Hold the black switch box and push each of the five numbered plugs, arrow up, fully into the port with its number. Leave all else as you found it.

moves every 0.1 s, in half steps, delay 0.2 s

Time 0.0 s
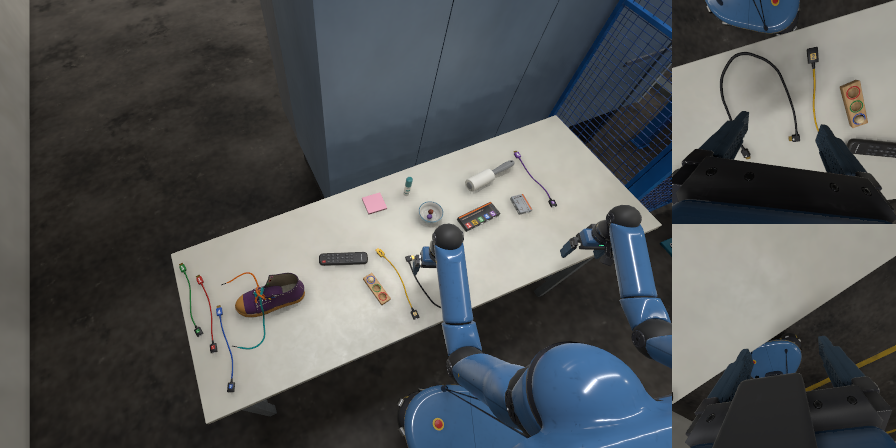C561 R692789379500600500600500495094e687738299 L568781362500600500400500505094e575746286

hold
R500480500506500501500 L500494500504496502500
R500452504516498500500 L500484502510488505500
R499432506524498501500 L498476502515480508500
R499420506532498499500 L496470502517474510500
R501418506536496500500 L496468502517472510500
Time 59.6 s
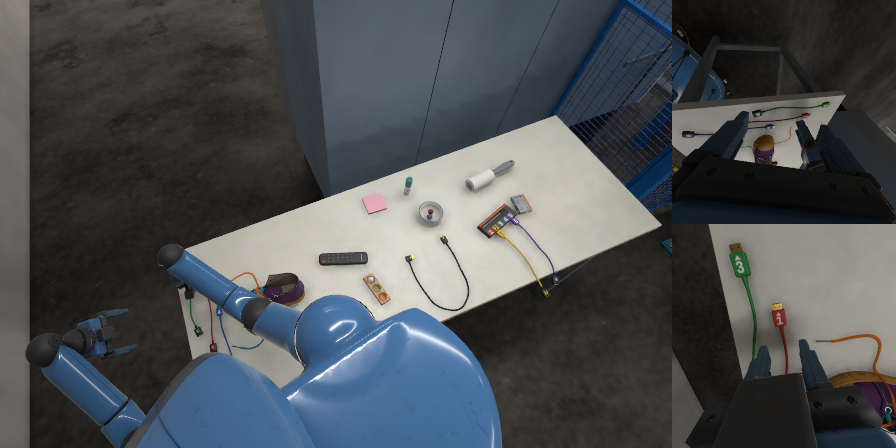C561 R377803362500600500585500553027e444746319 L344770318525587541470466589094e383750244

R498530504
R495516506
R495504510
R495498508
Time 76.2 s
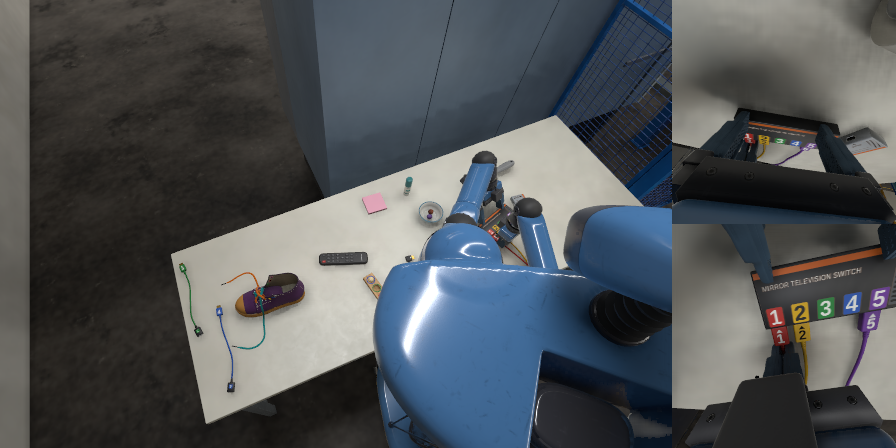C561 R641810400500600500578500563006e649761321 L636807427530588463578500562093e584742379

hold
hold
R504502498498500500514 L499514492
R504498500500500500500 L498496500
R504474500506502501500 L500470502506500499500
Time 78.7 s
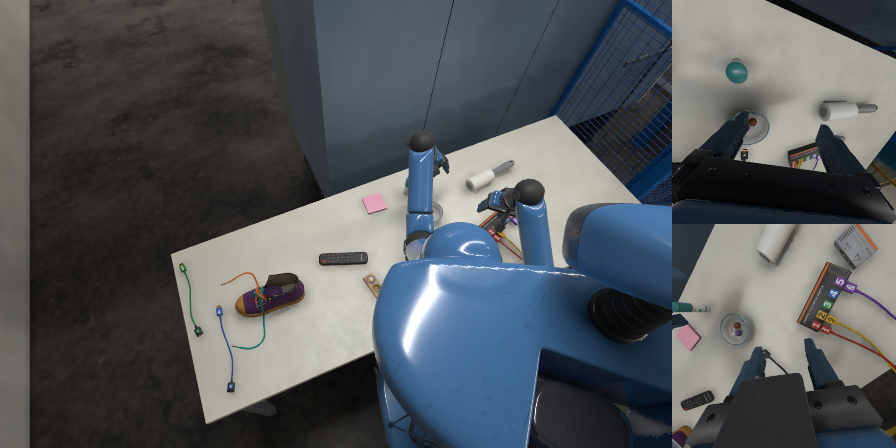C561 R617771411490595531593520468057e640756328 L581779451533594510586466539094e557755371

R444500518483528504500
R452500513482520500500
R465500508484512498500
R481500504490504499500
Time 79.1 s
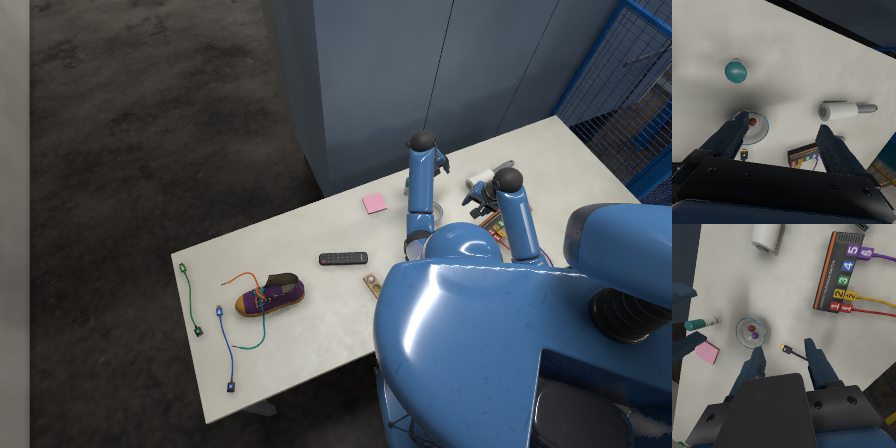C561 R606771415492597522583519448057e634750335 L581779451533594510586466539094e557755371

hold
R502498498500500500500
hold
R500500500
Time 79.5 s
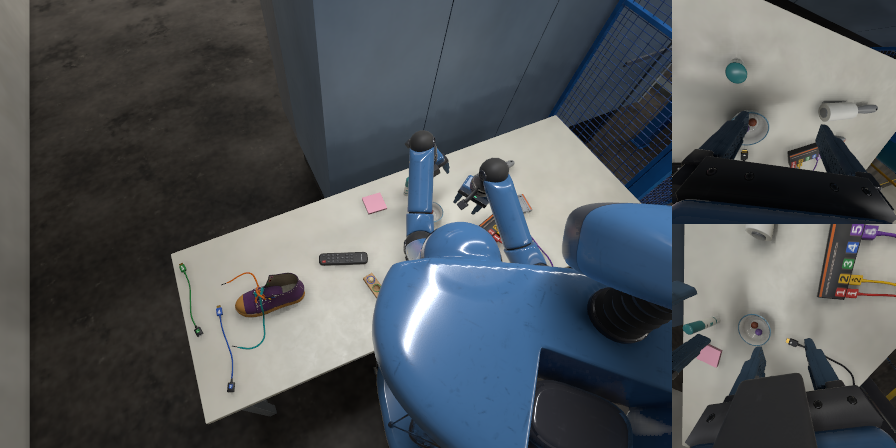C561 R601771417494599515581513442057e631745339 L581779451533594510586466539094e557755371

hold
hold
hold
hold
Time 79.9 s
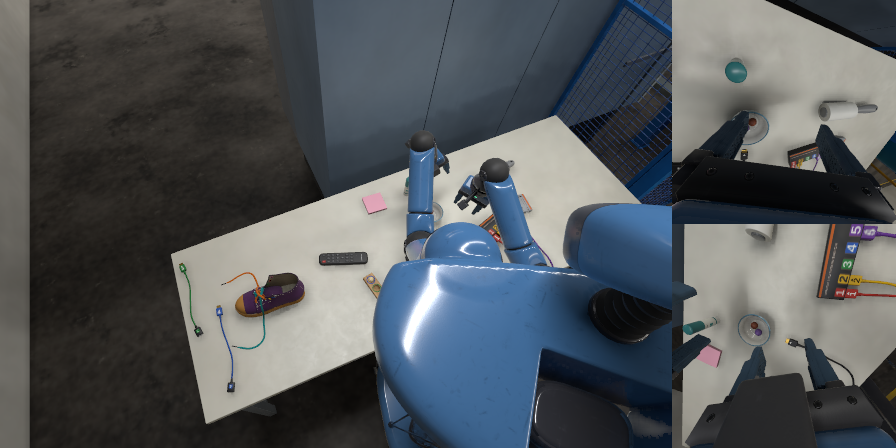C561 R601771416495599515580513442057e631745339 L581779451533594510586466539094e557755371

B499502502
B496507510
L498500500 B492514521
B488521532
B485527542
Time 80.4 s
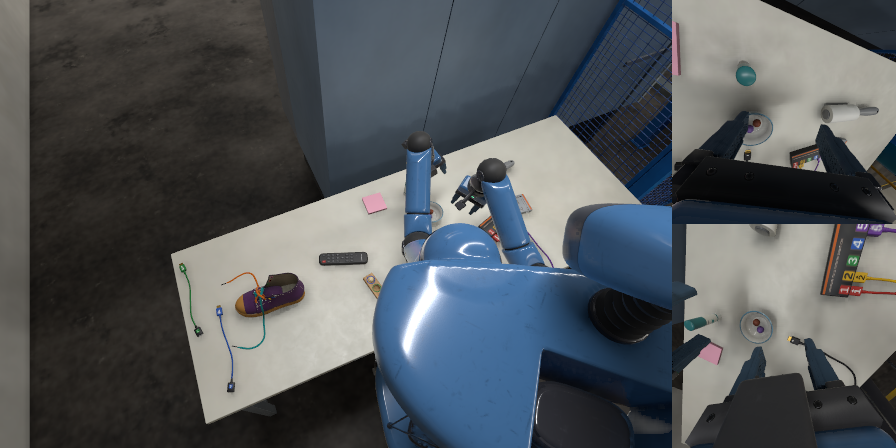C561 R597771416494599515582514444057e629745340 L576779450532594510585466541094e554755371

B481532550
B479536555
B478538558
B477538559
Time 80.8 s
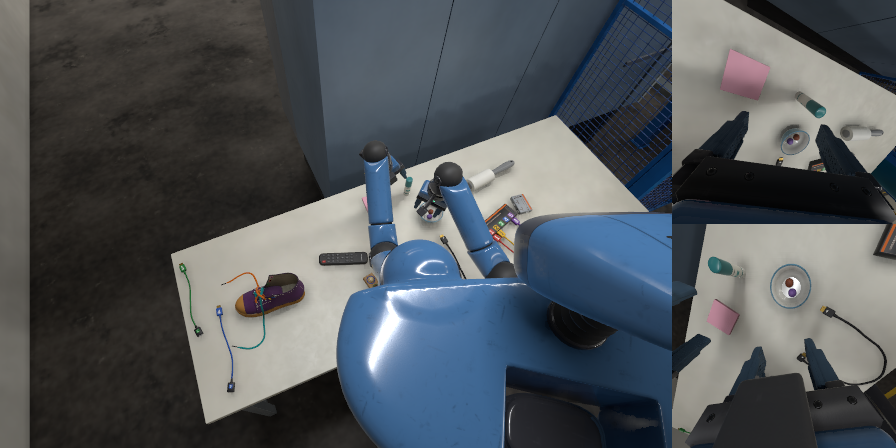C561 R558771412492599513590513458057e600745341 L531779442531594515577466554094e522755359

B477537558
B479535555
B481532550
B484528543
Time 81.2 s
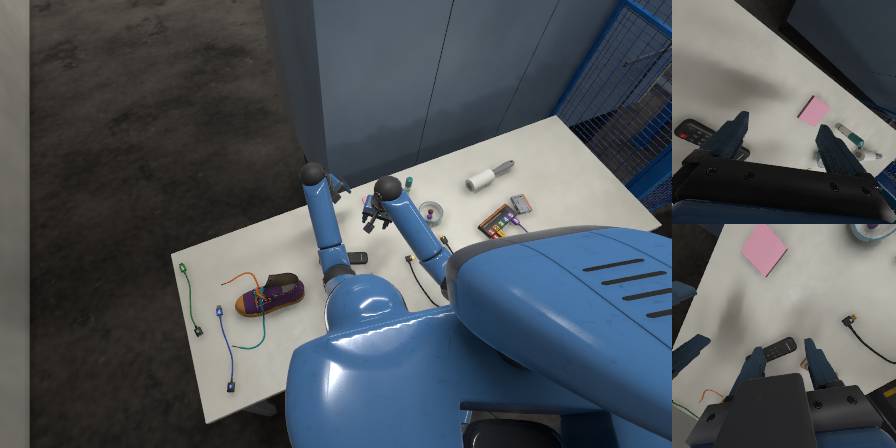C561 R516771399490599512596513474057e571745337 L485779424528594521566466566094e490755341

B488522533
B492515523
B496507512
B499504507
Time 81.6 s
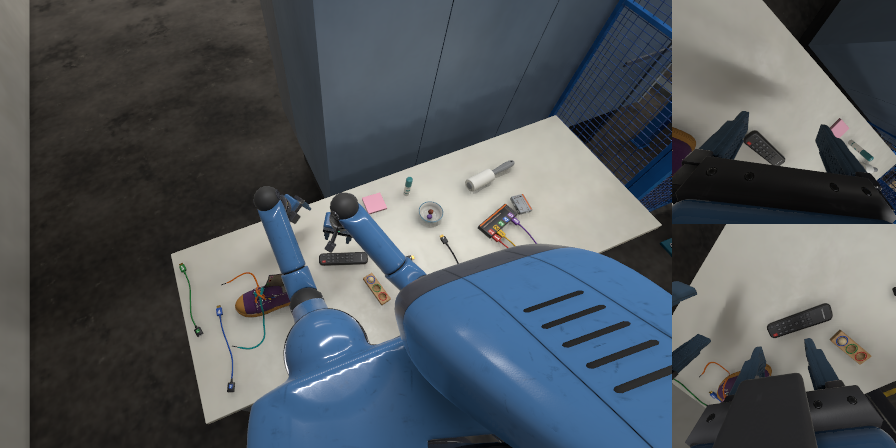C561 R492771387489599511598513484057e553745332 L458779409526594524559465573094e473755327

B500510513
B500520525
B499530537
B498538548
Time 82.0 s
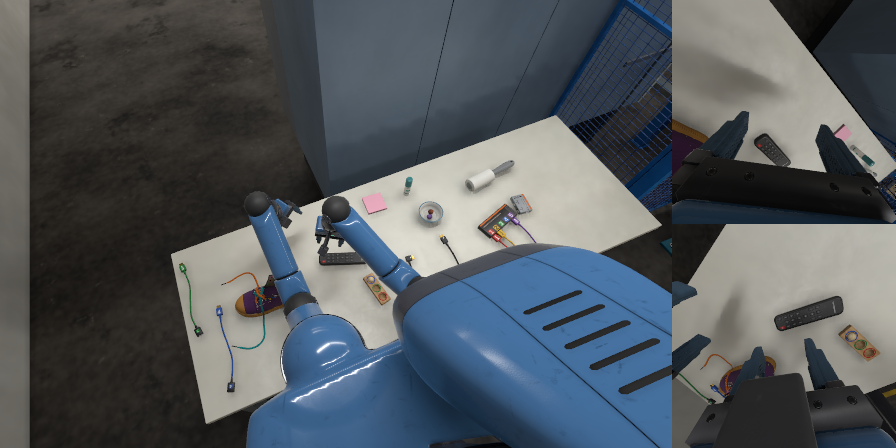C561 R487771385487599510598514488057e550745331 L453779406524594524557466575094e470755325

B497544556
B496547560
B496549562
L506496499500500500500 B496548562
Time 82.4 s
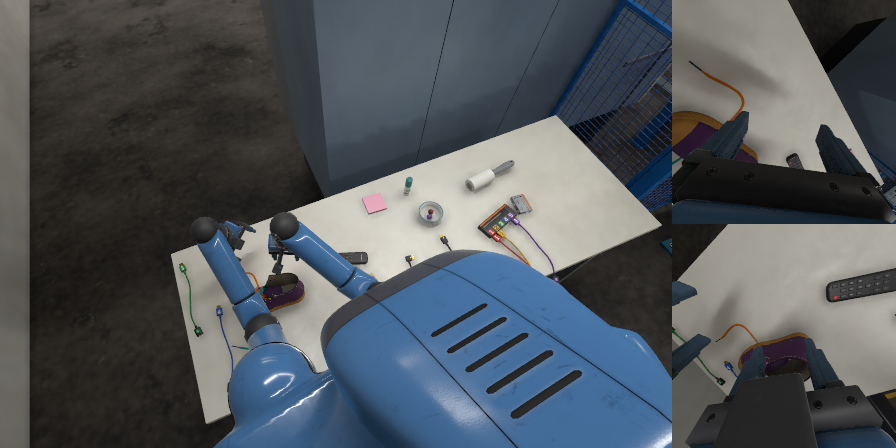C561 R449771370487599508599513503057e524745328 L412780385520594528544466583094e446755310

B496545559
B497540553
B498535546
B499527535
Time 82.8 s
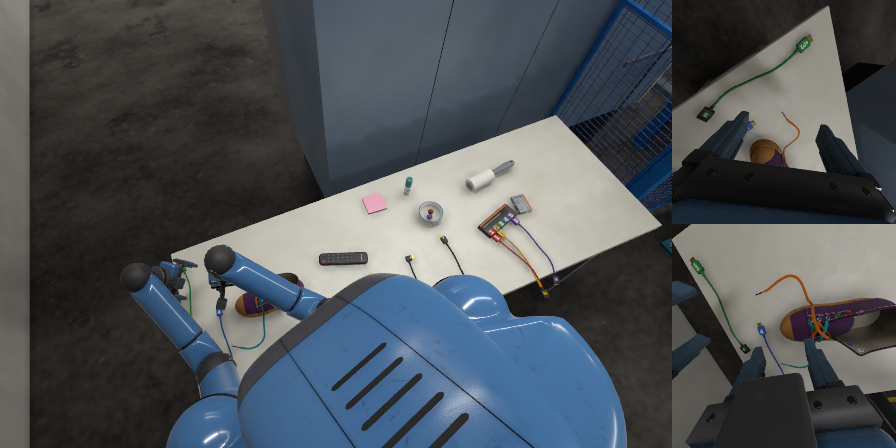C561 R411771346486599506597513521057e492745318 L372779353515594531528466590094e418755285

B499517522
B500507510
hold
hold
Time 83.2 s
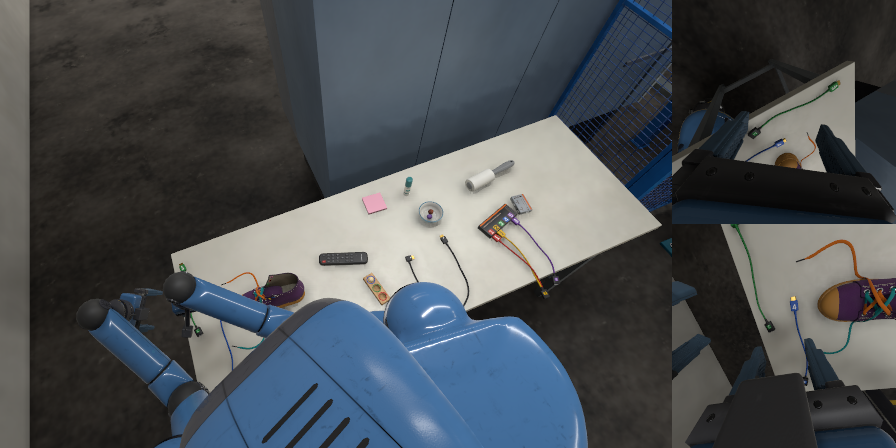C561 R393771330485599505594512530057e474745309 L353780334513594533519465592094e404755269

hold
hold
hold
hold
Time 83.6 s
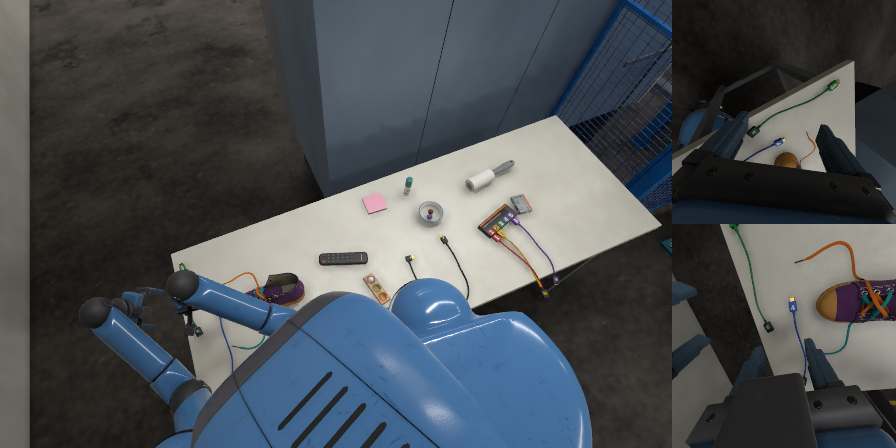C561 R395771331485599504594513530057e474745309 L355779335512594532519466592094e404755268

L502498500
hold
hold
R502520500500500498500
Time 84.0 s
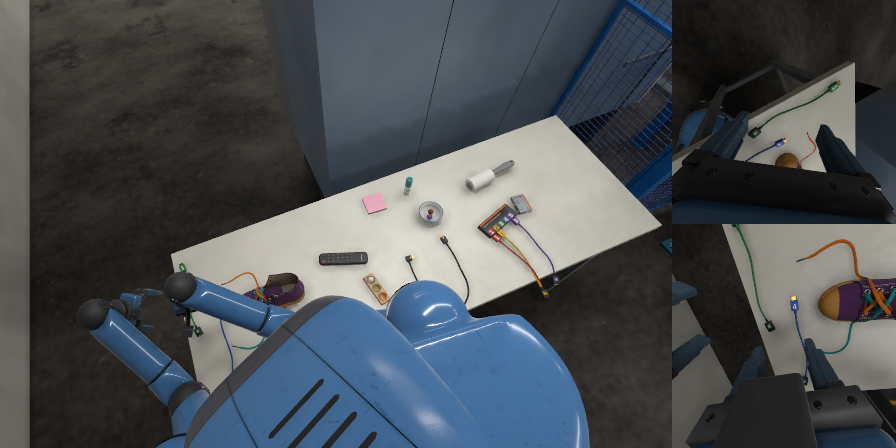C561 R394771331485599504594513530057e474745309 L354779335512594532519466592094e404755268

R502542502499500494500
R506562503497500490500
R508572505495500487500
R507580507495500485500
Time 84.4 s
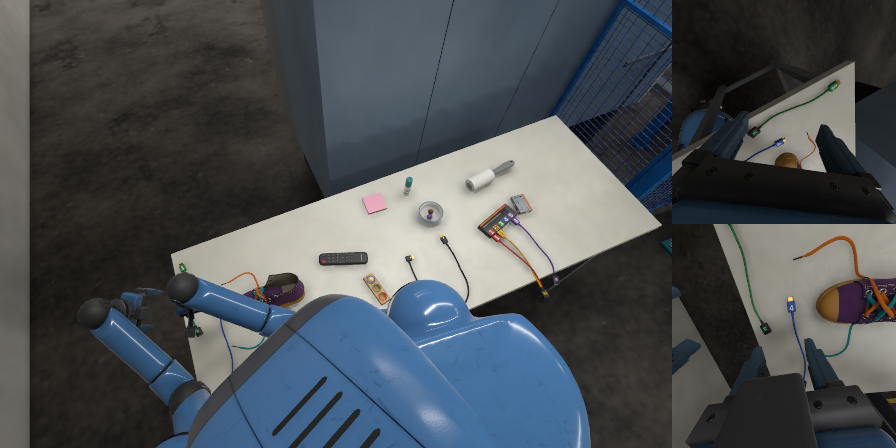C561 R395779331490599503595509530057e474745309 L354779335512594532519466592094e404755268

R507578507497502488500
R508564505499502492500
R506546503498500496500
R502524500
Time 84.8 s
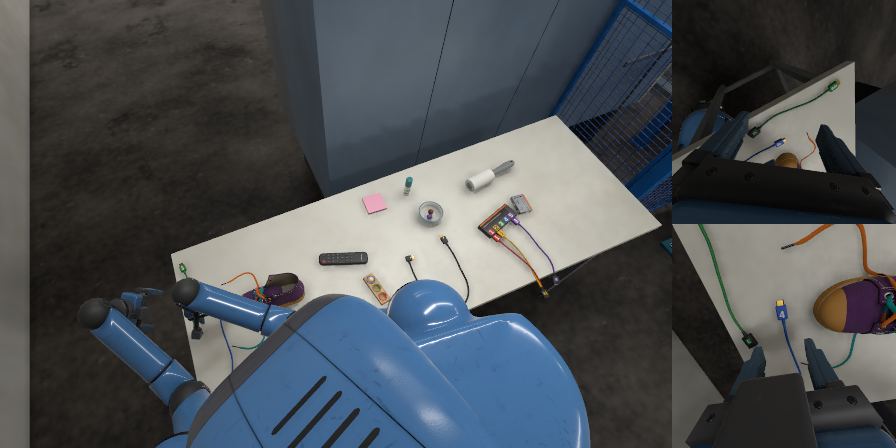C561 R396795333499600501596501529057e473744310 L354779335512594532519466592094e404755268

hold
R500500500500500500500
hold
hold
hold
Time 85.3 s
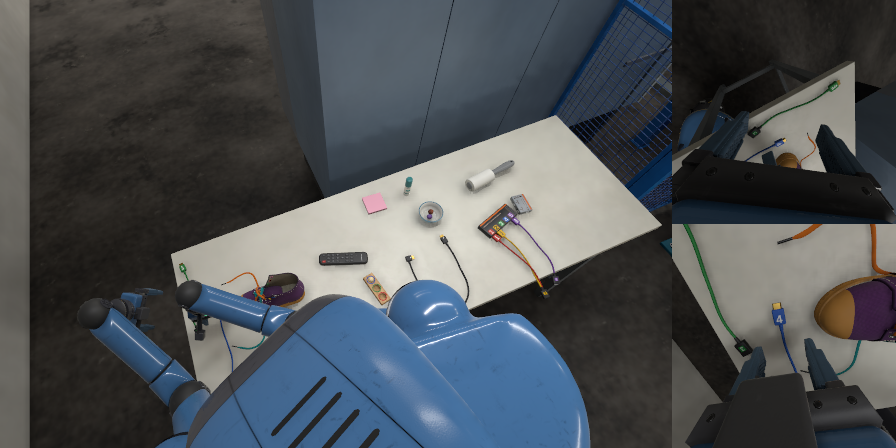C561 R397799333500600500596500529057e473744310 L354779335512594532519466592094e404755268

hold
R500498496
R501498494
R500498496
hold
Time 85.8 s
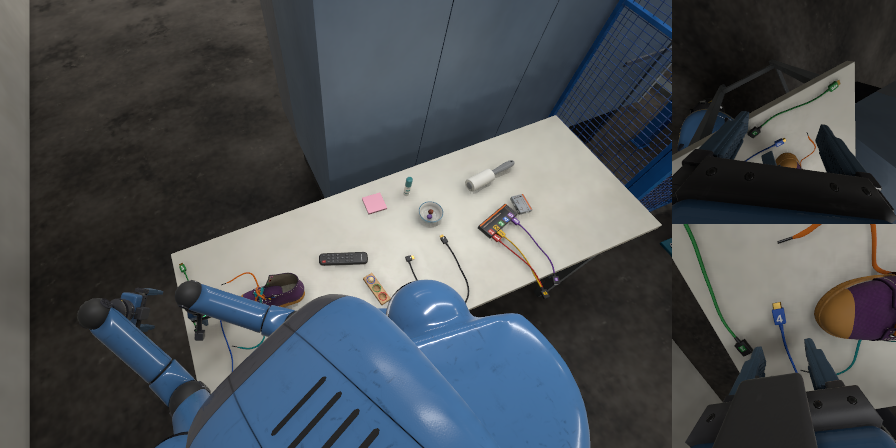C561 R397799332500600500596500529057e473744310 L354779335512594532519466592094e404755268

hold
R500512502500500500460
R498526504500500500460
R497540506500500500460
R497546506
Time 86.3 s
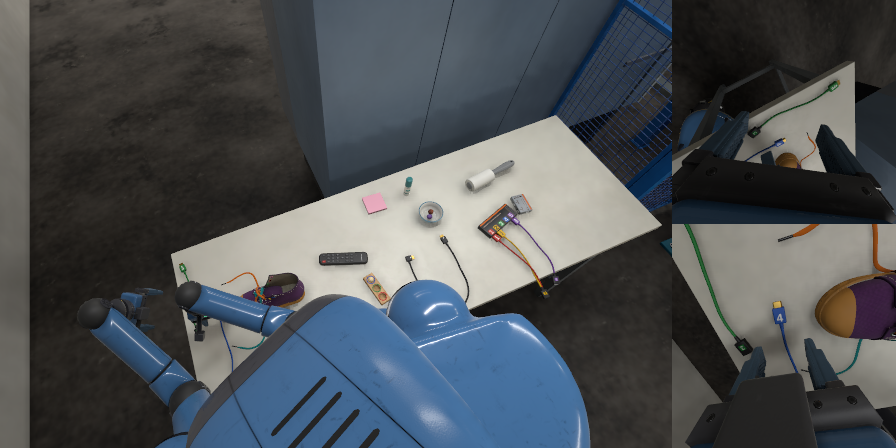C561 R396800332500600500596500529057e473744310 L354779335512594532519466592094e404755268

R497540506
R499530506500500500469
R499516508
R497504510
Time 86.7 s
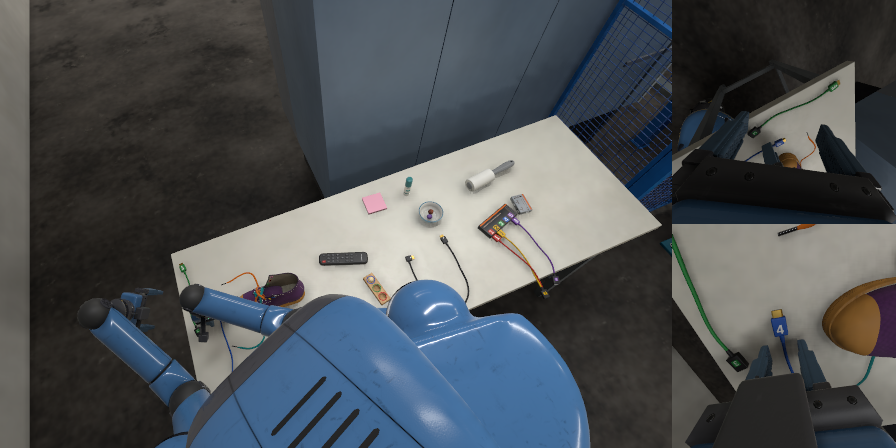C561 R396809334500600500596500529031e472742311 L354779335512594532519466592094e404755268

R497500508
hold
hold
R500498500500500500485
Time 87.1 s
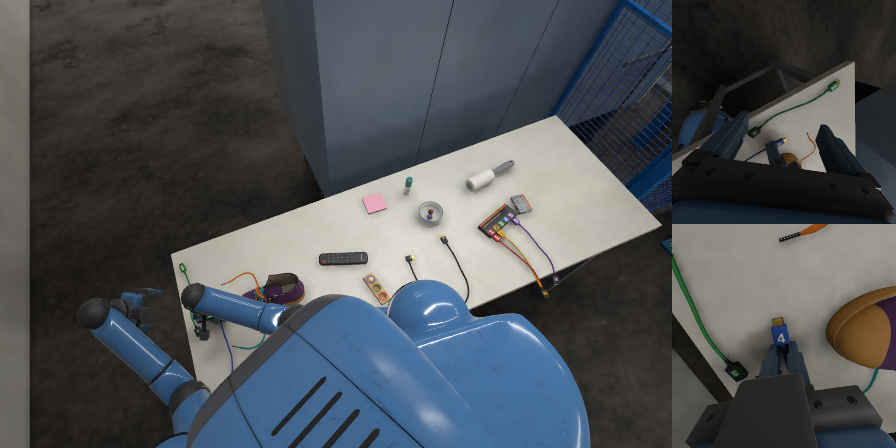C561 R395812335500600500596500529014e471741312 L354779335512594532519466592094e404755268

hold
hold
hold
hold
